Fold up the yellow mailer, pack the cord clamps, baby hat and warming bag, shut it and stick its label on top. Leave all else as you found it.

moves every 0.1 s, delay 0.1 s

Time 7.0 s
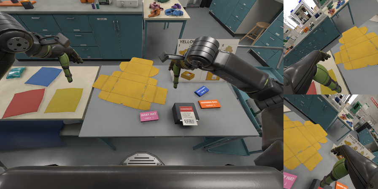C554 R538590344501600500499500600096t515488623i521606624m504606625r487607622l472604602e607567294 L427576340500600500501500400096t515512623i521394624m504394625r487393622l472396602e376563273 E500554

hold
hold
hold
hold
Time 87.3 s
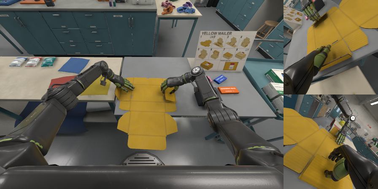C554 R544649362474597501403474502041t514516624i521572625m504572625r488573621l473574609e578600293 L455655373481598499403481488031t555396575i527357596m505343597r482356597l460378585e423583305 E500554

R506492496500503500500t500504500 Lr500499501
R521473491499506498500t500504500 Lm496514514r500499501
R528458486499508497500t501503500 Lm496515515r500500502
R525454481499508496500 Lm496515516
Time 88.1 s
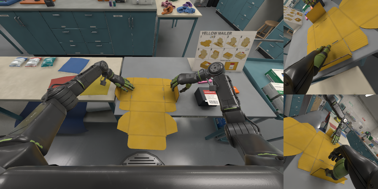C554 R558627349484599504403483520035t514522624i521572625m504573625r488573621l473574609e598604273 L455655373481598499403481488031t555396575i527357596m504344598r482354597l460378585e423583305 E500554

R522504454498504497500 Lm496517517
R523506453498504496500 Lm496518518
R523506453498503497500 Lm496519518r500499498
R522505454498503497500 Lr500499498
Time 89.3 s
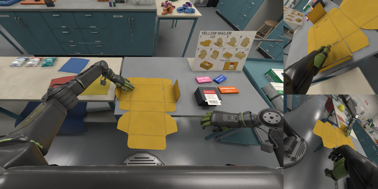C553 R587633290499600501407499536036t515521624i521572625m504573625r488573621l473574609e609599212 L455654374481598499403481488030t555396575i527357596m504346602r483358601l460378585e423583306 E500554

hold
R499500502 Lm498519517
Lm498519517
hold
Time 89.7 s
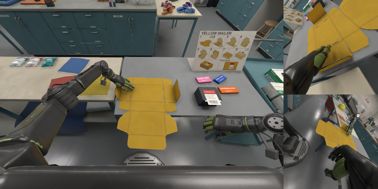C553 R588633289500600500407500536036t515521624i521572625m504573625r488573621l473574609e609599212 L455654374481598499403481488030t555396575i527357596m504346601r483358601l460378585e423583306 E500554

R499500502
R498500503 Lm498520517
hold
hold
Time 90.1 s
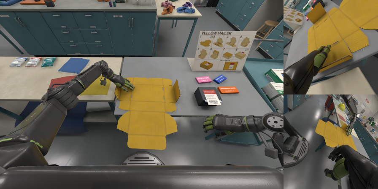C553 R587633290500600500407500536036t515521624i521572625m504573625r488573621l473574609e609599213 L455654374481598499403481488030t555396575i527357596m504347602r483358601l460378585e423583306 E500554

Lm499520517
hold
Rt502501501i500503500 Lm499520518
Rt522510500i501515501m499509502r500503501l500501500
Rt545531489i503538495m499535503r499516503l497508499
Rt549551472i504555481m500557493r497544496l493522495
Rt527561459i504551474m501564477r496558483l490536486
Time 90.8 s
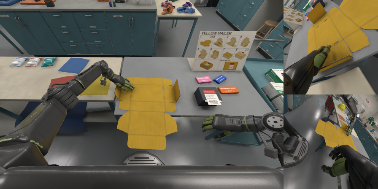C553 R587633290500600500407500536044t551540620i523600624m503597629r487584624l471580609e609599213 L455654374481598499403481487030t555396575i527357596m504346602r483358601l460378585e423583306 E500554

Rt497554460i503529481m501539480r496550474l492534482
Rt485533475i501510491m500520484r498527480
Rt487513491i501504495m500508492r499511489l498509492
Rt493504499i500504495l498505494
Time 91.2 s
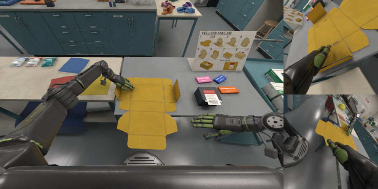C553 R587633290500600500407500536028t560602575i526640601m504650606r482643600l462618591e609599213 L455654374481598499403481487030t555396575i527357596m505346602r483358601l460378585e423583306 E500554

R499507500501500503500l499504495
R497527498504499509500
R495544495506499515500
R495551494506499517500t501500500 Lm498521518
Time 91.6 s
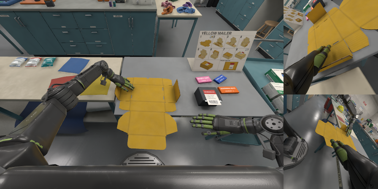C553 R587641289490599503407490535030t556604575i526643597m504653602r482645597l460622585e603604210 L455654374481598499403481487030t555396575i527357596m505346602r483358601l460378585e423583306 E500554

R495552494506498517500
R495552495507498517500t499500500
R494552495507498517500t497501500
R495552494506498517500
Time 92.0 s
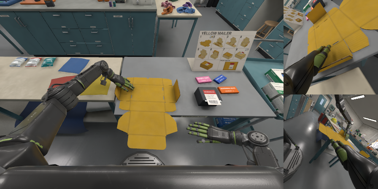C553 R584663286464592512413462530030t557603574i526643597m504653602r482645597l460622585e594612213 L455654374481598499403481487030t555396575i527357596m504347602r483358601l460378585e423583306 E500554

R493550495506498516500t499501500
R486543497505499515500t501500500
R476532500504500512500
R465519504503501509500t499500500
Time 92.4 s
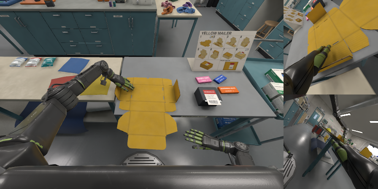C553 R578682285442579519425439524029t556604574i526643597m504653602r482645597l460622585e589619227 L455654374481598499403481487030t555396575i527357596m504347602r483358601l460378585e422583306 E500554

R458510506503501508500t500500499
R455505508502501507500t501500500
R453504509502501507500t501500500
R453504509502502507500
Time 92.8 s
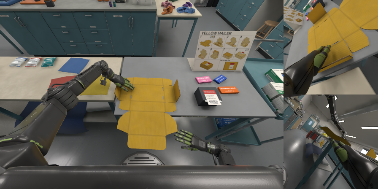C553 R560686287433570523433429523029t556604574i526643597m504653602r482645597l460622585e579623229 L455654374482598499403482487030t555396575i527357596m504347602r483358601l460378585e423583306 E500554

R453505508503502507500
R453504508503501507500t501500500
R460503507502501506500 Lm498520517
R479502504501501504500t499500500
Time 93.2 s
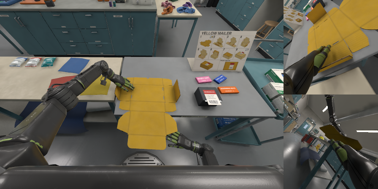C553 R540688291426562527442421521030t557604574i526643597m504653602r482645597l460622585e568626231 L455654374482598499403482487030t555396575i527357596m504347602r483358601l460378585e423583306 E500554

R494500501t497501500
Rt496501500
Rt499500500
hold
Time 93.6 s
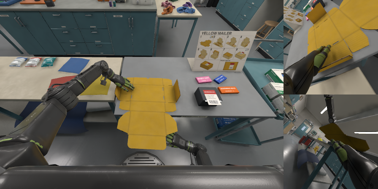C553 R537688291425560528444420521029t554605574i526643597m504653602r482645597l460622585e567627232 L455654374482598499403482488030t555396575i527357596m504347602r483358601l460378585e423583306 E500554

hold
R501500500
hold
R501500500
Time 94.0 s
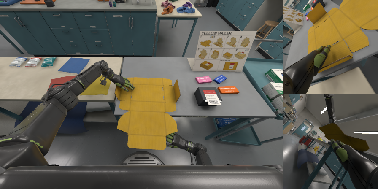C553 R537689291425560528444420521030t555604574i526643597m504653602r482645597l460622585e567626232 L455654374482598499402482488030t555396575i527357596m504347602r483358601l460378585e423583306 E500554

R500500500 Lm497520518
hold
R498500501
R485499507
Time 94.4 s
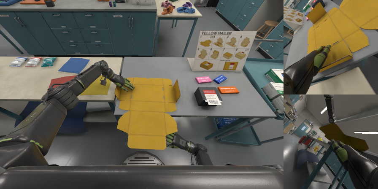C553 R537689291425560528444420521030t555604574i526643597m504653602r482645597l460622585e567626232 L455654374481598499403482488030t555396575i527357596m504346602r483358601l460378585e423583306 E500554

R468498515
R459497519500500501500
R457497520 Lm498520517
R457497520501500501500
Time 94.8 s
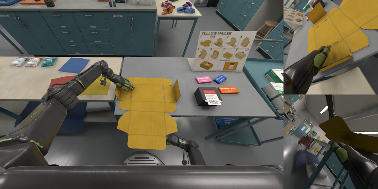C553 R522688298424559528445419521030t555604574i526643597m504653602r482645597l460622585e559628235 L455654374482598499402482488030t555396575i527357596m504346602r483358601l460378585e423583306 E500554

R458496520501500501500
R465491516e485500504 Lm498521518
R474482513e495500493
R488473508498502495500e508499476
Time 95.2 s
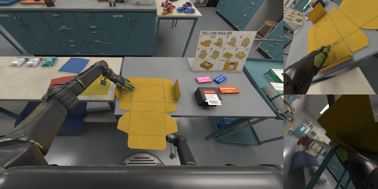C553 R507684305424558528445419520030t555604574i526643597m504653602r482645597l460622585e553628236 L455654374482598499402482488030t555396575i527357596m504346602r483358601l460378585e423582306 E500554

R501465505496503491500e523497464
R508459503495504488500m500501499e537494465
R509455504494505487500m500501498l498500500e549490475
R507455506493505486500m499501498l498501499e548489487
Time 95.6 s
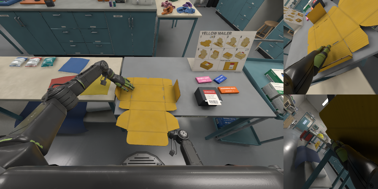C553 R509669307438574527432432529030t555604574i526644597m505653602r484643600l461622585e568625223 L455654374482598499403482488030t555396575i527357596m504346602r483358601l460378585e423583306 E500554

R506458509492505486500r499502498l499500500e539491500
R505461512492505486500r499502498e532493511
R505464514492504485500m500500501l499502497e520496518
R504467515492504485500
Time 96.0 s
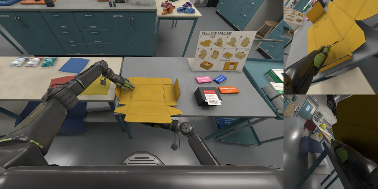C553 R512654311458589521421454540030t555604574i526644597m504654601r482645597l461620588e581622227 L455654374482598500402482488030t555396575i527357596m504346602r483358601l460378585e423582306 E500554

R504470518492504484500l499505495
R503473521491504484500m500500499
R503476523491504484500m500501498l498504496
R501478526490504484500m500500499l498501498 Lm499521518
